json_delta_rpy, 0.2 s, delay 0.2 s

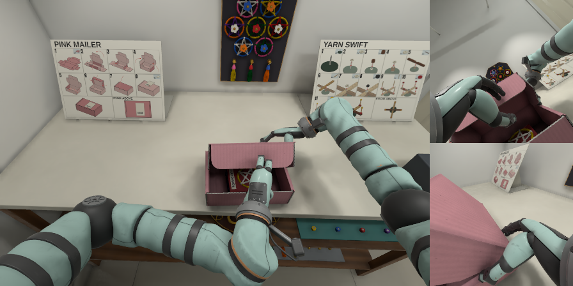R 578 -174 848, -59 43 -68, 71 68 -18, 81, tips 13 -9 102, 18 85 105, 3 90 105. L 454 -124 921, 69 -34 -64, -68 -1 -73, 40, tips 13 -13 105, 18 -65 105, 3 -66 106. Base. Head 0 35. Camera 177 -1 1317, 70 0 -72, 0 -100 0

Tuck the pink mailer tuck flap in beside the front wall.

{"right": {"grip": 0.85}, "left": {"position": {"x": -4.2, "y": -0.8, "z": 19.7}, "rotation": {"roll": 1.7, "pitch": 6.8, "yaw": 1.7}, "middle": {"middle_x": 0.0, "middle_y": 2.0, "middle_z": 0.1}}}
